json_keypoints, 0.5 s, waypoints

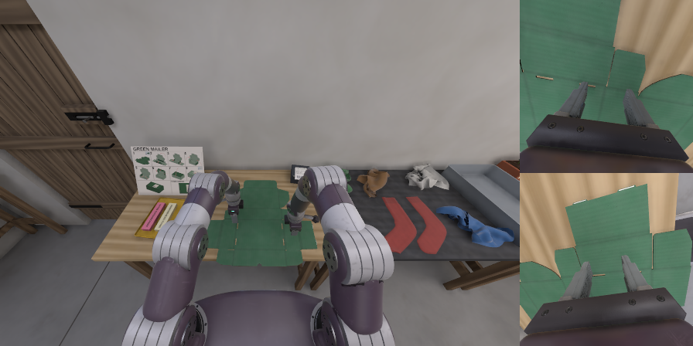R 462 -173 62, 14 -9 -99, -99 3 -15, 54. L 546 120 47, 0 1 -100, 100 -1 0, 65. Base. Camera 27 -1 848, 72 -1 -69, -1 -100 0
{"right": {"points": [444.6, -162.0, 180.5, 498.3, -174.1, 67.6, 425.1, -172.0, 56.9]}, "left": {"points": [545.5, 118.9, 167.1, 588.5, 119.2, 47.3, 503.6, 120.2, 47.0]}, "base": [0.0, 0.0, 0.000]}

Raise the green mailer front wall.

{"right": {"points": [319.3, -89.7, 188.5, 409.4, -113.1, 94.1, 302.4, -110.5, 58.6]}, "left": {"points": [531.7, 25.7, 151.8, 588.9, 24.9, 31.9, 475.0, 26.7, 31.7]}, "base": [-0.1, 0.0, 0.000]}
